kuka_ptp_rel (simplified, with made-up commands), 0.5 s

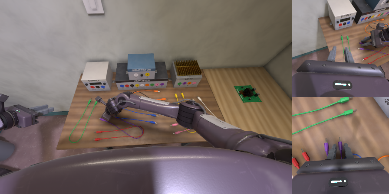R joints 45 -4 -80 66 -40 -38 61, 432 230 796, 23 44 -87, 89 -45 0, 26. L joints -45 44 57 115 -68 2 49, 386 452 986, 65 -31 -69, -42 -91 1, 26. Torso joints 780. Base. Camera 122 0 1476, 53 -3 -85, -6 -100 0

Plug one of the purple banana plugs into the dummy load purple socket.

R: PTP_REL {A1 0.01, A2 -0.08, A3 0.03, A4 -0.16, A5 -0.11, A6 0.05, A7 -0.02}
R: GRIP(3.0)
